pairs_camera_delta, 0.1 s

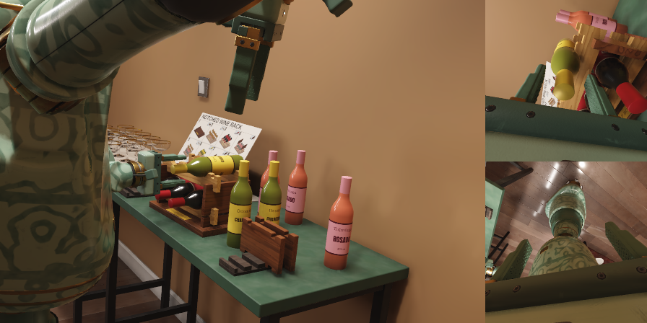R 2 -82 615, -22 93 28, -17 25 -95, 110. L -172 23 1372, 79 -8 60, -7 97 22, 59. Base. Camera 495, 9 -98 -20

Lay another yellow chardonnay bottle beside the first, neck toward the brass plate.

R: position x=+0 y=+0 z=+0 | L: position x=-17 y=+1 z=-19 rotation rx=-0.4 ry=-0.7 rz=+0.8 | base forward=+0 left=+0 turn_left=+0.0
